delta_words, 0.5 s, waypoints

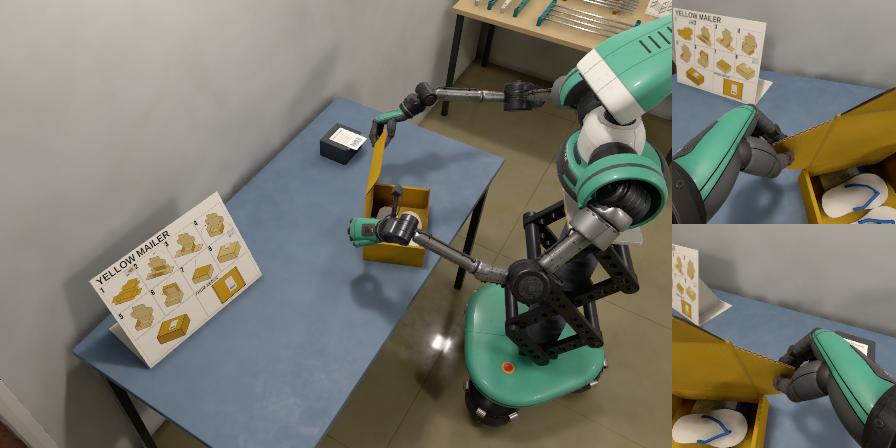R 140 1258 1471, -22 79 -57, -92 2 38, 0, tips 15 36 124, 21 52 125, 4 52 126, -13 52 122, -27 51 110. L 80 1259 1124, 5 79 61, 100 -2 -5, 0, tips 15 -38 124, 20 -50 125, 4 -52 124, -13 -52 122, -28 -49 109. Base. Camera 1462, 0 74 67, 100 0 0

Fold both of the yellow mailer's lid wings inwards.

R right 17 up 1 near 10 cw 21 close 1t504530486i499487494m501490495r501494497l500499500 L right 4 up 1 near 1 ccw 9t504472487i499518492m501506498r501506497l500500500
